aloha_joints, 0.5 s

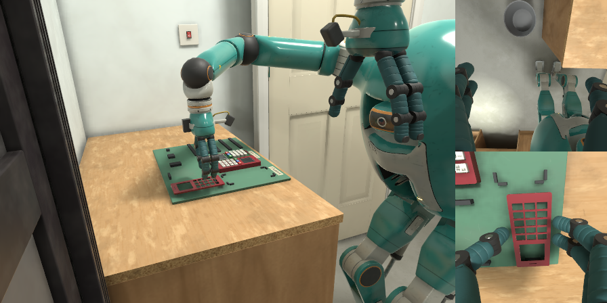R joints 118 53 -89 82 -78 80 141, 584 -132 59, 0 1 -100, -3 100 1, 51, tips 0 -35 145, 12 33 146, -12 33 146. L joints 137 84 -81 117 -61 98 -26, 414 217 243, 0 0 -100, 0 -100 0, 126, tips 0 75 145, 12 -74 147, -12 -74 147. Torso joints 384. Base. Camera 735 570 354, -27 -90 -33, -95 31 -5
[2.391, 1.464, -1.410, 2.038, -1.063, 1.702, -0.448, 1.00, 0.000, 0.075, 0.145, 0.012, -0.074, 0.147, -0.012, -0.074, 0.147, 2.065, 0.926, -1.554, 1.425, -1.361, 1.399, 2.461, 0.40, 0.000, -0.035, 0.145, 0.012, 0.033, 0.146, -0.012, 0.033, 0.146, 0.384, 0.000, 0.000, 0.000]

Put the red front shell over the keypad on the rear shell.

[2.391, 1.464, -1.410, 2.037, -1.063, 1.702, -0.448, 1.00, 0.000, 0.075, 0.145, 0.012, -0.074, 0.147, -0.012, -0.074, 0.147, 2.049, 0.918, -1.559, 1.418, -1.373, 1.381, 2.459, 0.40, 0.000, -0.034, 0.146, 0.012, 0.033, 0.146, -0.012, 0.033, 0.146, 0.384, 0.000, 0.000, 0.000]
